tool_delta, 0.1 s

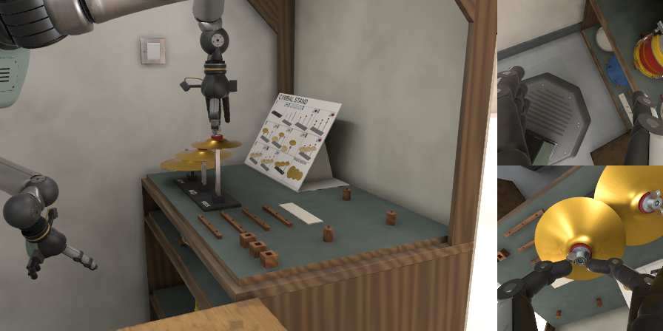R -89 215 1297, 0 100 -1, 3 1 100, 17, tips 0 -18 130, 23 103 129, 0 16 131, -23 103 129. L -479 541 1135, 10 83 55, 99 -6 -9, 126, tips 0 76 145, 23 -74 147, 0 -74 147, -23 -74 147. Base. Camera 1254, 0 24 97, 100 1 0

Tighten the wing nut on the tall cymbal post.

R499501499500500486483t500504498i500500500m500497499r500500500 L500500500 B500500500
